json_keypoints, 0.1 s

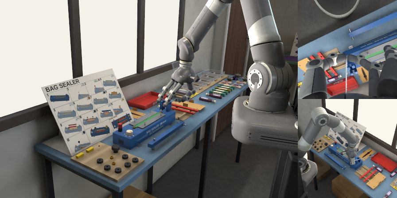R 413 -265 118, 5 6 -100, 69 72 8, 2, tips 0 -15 158, 30 110 168, 0 10 160, -30 111 167. Base. Camera 196 1032 595, 27 -90 -34, -96 -29 3
{"arm": {"points": [406.0, -272.0, 237.7, 405.1, -272.5, 117.2, 420.0, -256.9, 119.0], "thumb": [0.0, -14.9, 158.3], "index": [30.3, 110.5, 167.6], "middle": [0.0, 10.0, 160.3], "ring": [-30.3, 110.9, 167.4]}, "base": [0.0, 0.0, 0.000]}

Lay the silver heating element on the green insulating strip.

{"arm": {"points": [442.5, -220.2, 237.8, 440.8, -220.6, 117.4, 457.8, -210.1, 118.8], "thumb": [0.0, -11.3, 156.4], "index": [30.3, 113.5, 165.6], "middle": [0.0, 4.3, 157.4], "ring": [-30.3, 113.8, 165.5]}}
